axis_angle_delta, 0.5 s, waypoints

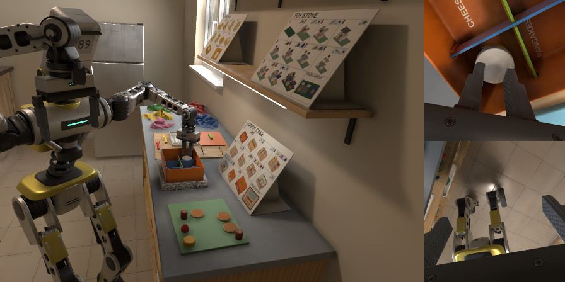R 422 -197 452, 0 0 -100, 0 -100 0, 110. L 204 515 85, 0 0 -100, -98 -18 0, 24. Base. Camera 1041 -544 697, -51 78 -37, 82 57 7

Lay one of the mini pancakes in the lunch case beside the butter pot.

right position: -0.1 -0.1 0.0; rotation: 0.75 -0.66 0.07 0.1
left position: 5.2 -5.3 5.7; rotation: 0.68 -0.71 -0.18 0.1; gripper: 6.3
base: 0.0 0.0 0.0
